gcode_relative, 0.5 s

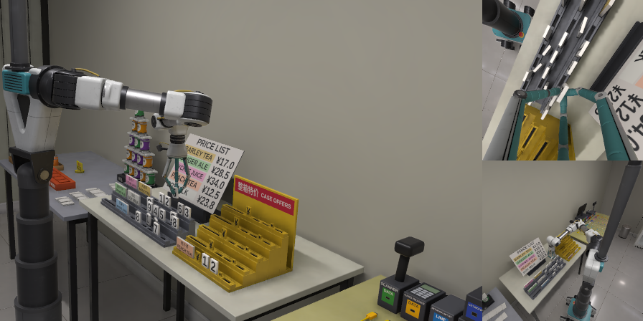R 487 -226 168, 1 0 -100, 96 -26 1, 4, tips 0 -11 199, 6 5 198, -4 5 198. Base. Camera -898 -1525 774, 79 56 -24, 59 -80 6

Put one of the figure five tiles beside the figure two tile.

G91 G1 X-46.9 Y-92.4 Z10.6 A0.2 B0.2 C0.0 S0.0
M100 (thumb) 0.0 -1.3 0.9
M100 (index) 0.4 -0.1 0.2
M100 (middle) -0.6 -1.2 0.4
